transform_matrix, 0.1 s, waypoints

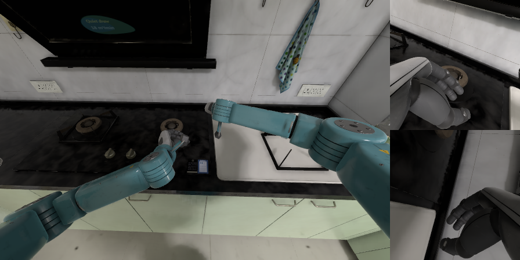R 717 -117 113, 54 -54 -65, 71 70 0, 25, tips 15 27 125, 24 67 125, 6 67 126. L 554 47 113, 58 -58 -57, -71 -71 0, 25, tips 15 -27 124, 24 -67 125, 6 -67 125. Base. Head 0 43. Camera 171 0 517, 73 0 -68, 0 -100 0
right matrix: -0.454 0.712 0.536 0.717 0.461 0.702 -0.543 -0.117 -0.763 0.001 -0.647 0.113; gripper: 0.025; thumb: 0.015 0.027 0.125; index: 0.024 0.067 0.125; middle: 0.006 0.067 0.126
left matrix: 0.403 -0.708 0.580 0.554 -0.409 -0.706 -0.578 0.047 0.819 -0.004 -0.574 0.113; gripper: 0.025; thumb: 0.015 -0.027 0.124; index: 0.024 -0.067 0.125; middle: 0.006 -0.067 0.125
base: 0.000 0.000 0.000
head: 0.001 0.751

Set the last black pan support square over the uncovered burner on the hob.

right matrix: -0.454 0.712 0.535 0.717 0.461 0.702 -0.543 -0.117 -0.762 0.001 -0.647 0.113; thumb: 0.015 0.028 0.125
left matrix: 0.401 -0.712 0.576 0.554 -0.412 -0.702 -0.581 0.047 0.818 -0.004 -0.575 0.113
base: -0.017 -0.122 -0.005
head: 0.010 0.747
